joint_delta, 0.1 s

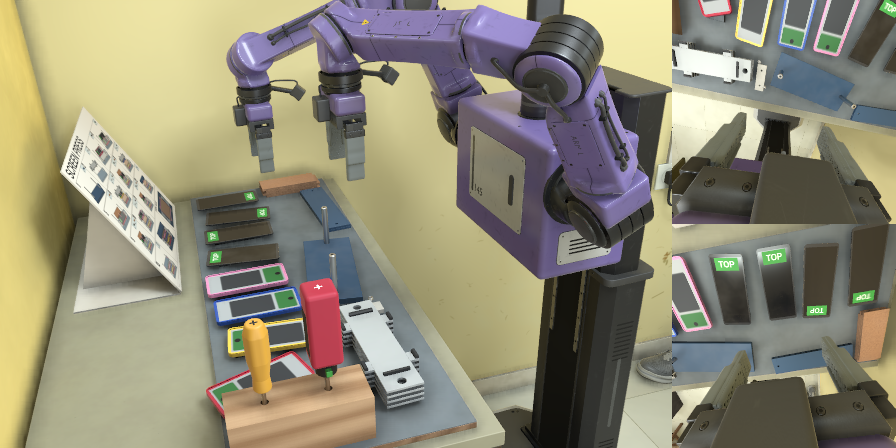R joints 161 1 -3 90 24 -85 22, 518 -272 184, 0 0 -100, 0 -100 0, 94. L joints 154 13 57 87 5 -107 88, 423 27 265, 0 0 -100, 0 -100 0, 94. Torso joints 657. Base. Camera 705 1013 662, -23 -87 -45, -96 28 -6

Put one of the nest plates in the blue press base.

R502498500501500500501500 L502502500503499501500500 B503500453
